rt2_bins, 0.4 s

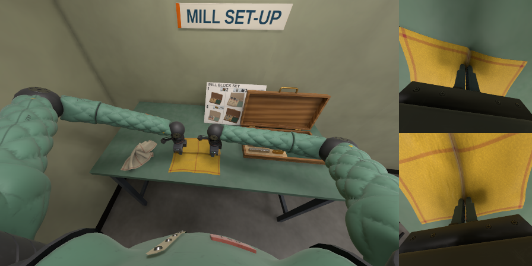R 617 -53 873, 0 0 -100, 100 0 0, 5. L 622 151 873, 0 0 -100, 100 0 0, 4. Base. Head 3 47. Camera 143 5 1586, 67 4 -74, 5 -100 0

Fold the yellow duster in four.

0 128 128 129 128 128 128 254 128 128 130 128 128 128 255 128 128 128 128 128
